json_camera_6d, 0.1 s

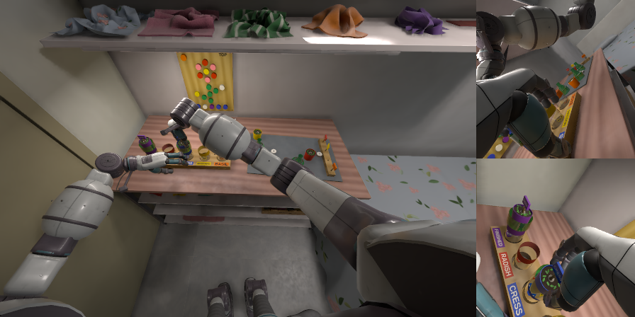R -280 -91 801, 1 60 80, -64 -61 47, 50, tips 21 21 154, 34 91 155, 9 91 154. L -295 38 769, 45 22 87, -82 49 30, 79, tips 22 -8 153, 34 -107 154, 9 -108 155. Base. Head -8 53. Camera 746, 0 -61 -80
{"right": {"position": [-0.280, -0.091, 0.801], "rotation": [-0.772, 0.509, -0.380, -0.635, -0.613, 0.470], "gripper": 0.050, "thumb": [0.021, 0.021, 0.154], "index": [0.034, 0.091, 0.155], "middle": [0.009, 0.091, 0.154]}, "left": {"position": [-0.295, 0.038, 0.769], "rotation": [0.360, 0.844, -0.397, -0.819, 0.489, 0.298], "gripper": 0.079, "thumb": [0.022, -0.008, 0.153], "index": [0.034, -0.107, 0.154], "middle": [0.009, -0.108, 0.155]}, "base": [0.000, 0.000, 0.000], "head": [-0.148, 0.921]}

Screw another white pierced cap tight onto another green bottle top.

{"right": {"position": [-0.271, -0.101, 0.786], "rotation": [-0.783, 0.498, -0.372, -0.622, -0.622, 0.476], "gripper": 0.059, "thumb": [0.021, 0.015, 0.154], "index": [0.034, 0.097, 0.154], "middle": [0.009, 0.098, 0.154]}, "left": {"position": [-0.295, 0.038, 0.769], "rotation": [0.360, 0.844, -0.397, -0.820, 0.489, 0.298], "gripper": 0.079, "thumb": [0.022, -0.008, 0.153], "index": [0.034, -0.107, 0.154], "middle": [0.009, -0.109, 0.155]}, "base": [0.000, 0.000, 0.000], "head": [-0.147, 0.921]}
